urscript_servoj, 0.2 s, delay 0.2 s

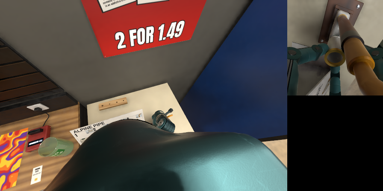R joints 65 -17 133 30 -88 137, 229 -186 130, 1 0 -100, -96 27 -1, 26, tips 0 -22 151, 19 11 151, -18 10 151. Torso joints 828. Base. Camera 91 -25 856, 46 -19 -87, -38 -93 0
servoj([1.1311, -0.2934, 2.3232, 0.5171, -1.5290, 2.3948])
rq_move(210)
set_thumb([0.000, -0.022, 0.151])
set_index([0.019, 0.011, 0.151])
set_middle([-0.018, 0.010, 0.151])
set_torso([0.828])
set_base([0.000, 0.000, 0.0000])

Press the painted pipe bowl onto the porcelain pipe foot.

servoj([1.1294, -0.3034, 2.2566, 0.5178, -1.4654, 2.3588])
rq_move(235)
set_thumb([0.000, 0.004, 0.137])
set_index([-0.013, -0.008, 0.128])
set_middle([0.015, -0.009, 0.126])
set_base([0.000, 0.000, -0.0001])
